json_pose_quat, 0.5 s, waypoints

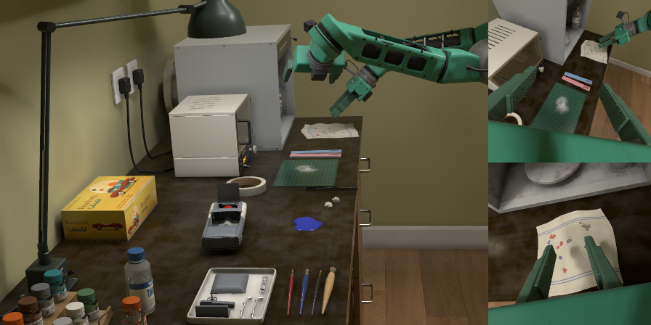R 394 -282 55, 70 8 -71, 12 -99 0, 46. L 421 143 251, 28 -81 -51, -96 -26 -12, 104. Base. Camera 250 1992 606, 18 -94 -29, -98 -16 -7
{"right": {"position": [0.394, -0.282, 0.055], "rotation": [0.023, -0.922, -0.053, -0.383], "gripper": 0.046}, "left": {"position": [0.421, 0.143, 0.251], "rotation": [0.257, 0.673, -0.551, 0.422], "gripper": 0.104}, "base": [0.000, 0.000, 0.000]}

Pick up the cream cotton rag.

{"right": {"position": [0.412, -0.282, 0.011], "rotation": [0.024, -0.922, -0.055, -0.383]}, "left": {"position": [0.422, 0.143, 0.252], "rotation": [0.257, 0.672, -0.551, 0.422]}}
